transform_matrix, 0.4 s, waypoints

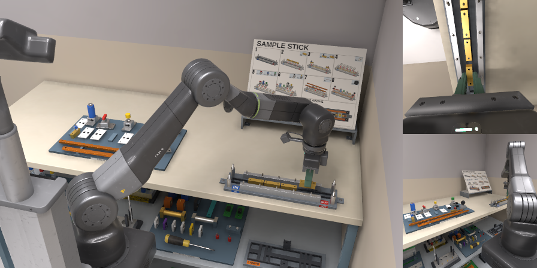R 426 -552 62, 0 0 -100, 100 -1 0, 13. Base. Camera -699 -518 933, 81 23 -54, 26 -96 -1
matrix: 0.006 1.000 -0.003 0.426 1.000 -0.006 0.001 -0.552 0.001 -0.003 -1.000 0.062; gripper: 0.013
base: 0.000 0.000 0.000

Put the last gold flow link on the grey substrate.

matrix: 0.006 1.000 -0.003 0.427 1.000 -0.006 -0.002 -0.550 -0.002 -0.003 -1.000 0.061; gripper: 0.000
